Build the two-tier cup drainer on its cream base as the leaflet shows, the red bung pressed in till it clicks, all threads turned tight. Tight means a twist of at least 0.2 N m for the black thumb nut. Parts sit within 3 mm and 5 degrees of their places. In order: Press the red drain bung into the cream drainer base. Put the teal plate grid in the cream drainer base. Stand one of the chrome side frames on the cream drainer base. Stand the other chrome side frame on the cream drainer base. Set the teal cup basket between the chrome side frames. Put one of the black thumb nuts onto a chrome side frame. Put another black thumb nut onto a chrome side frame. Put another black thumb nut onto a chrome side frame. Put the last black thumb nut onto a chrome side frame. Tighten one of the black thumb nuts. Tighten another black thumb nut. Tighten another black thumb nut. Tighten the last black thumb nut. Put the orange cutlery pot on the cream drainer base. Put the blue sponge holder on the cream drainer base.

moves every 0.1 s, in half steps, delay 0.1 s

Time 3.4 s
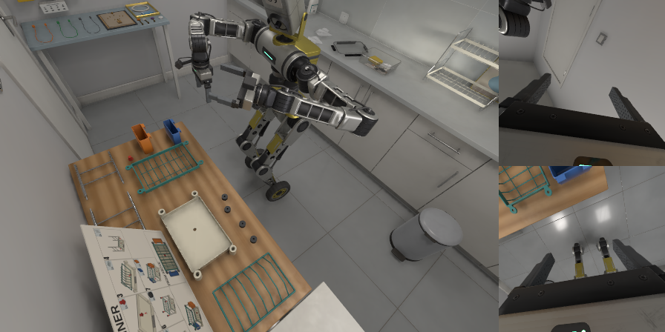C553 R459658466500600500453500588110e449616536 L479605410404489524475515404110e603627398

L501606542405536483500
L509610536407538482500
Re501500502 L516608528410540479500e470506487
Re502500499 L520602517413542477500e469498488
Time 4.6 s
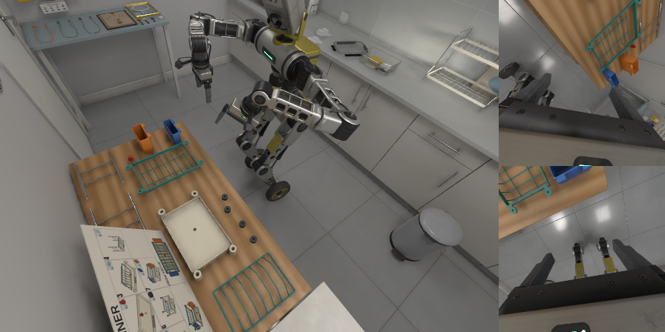C553 R459658466500600500453500588110e448616536 L492656407457590508414456525110e585626392

L527498445453510477500e486484498
L525490449460508480500e484484499
L522486456466504481500e489486498
L519486461471502484500e492490499
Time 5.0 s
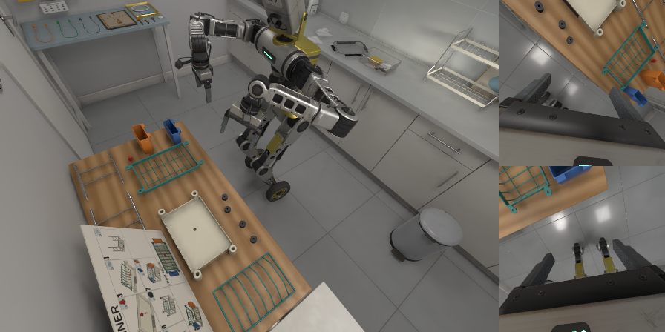C553 R459658466500600500453500588110e449616536 L498655395471594480411482543110e582623391

L516486468476502488500e493490500
L513486478480502490500e496488501
L509488486487502492500
L506494491492500496500
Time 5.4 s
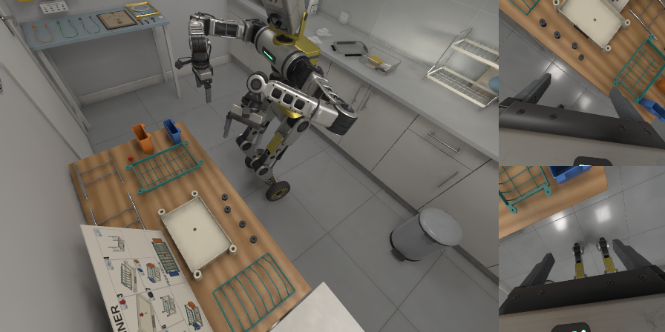C553 R459658466500600500453500588110e448616536 L501652389479591464411498546110e580620391

hold
hold
hold
R496500508501502502500 L499500498
R490498520500504503500
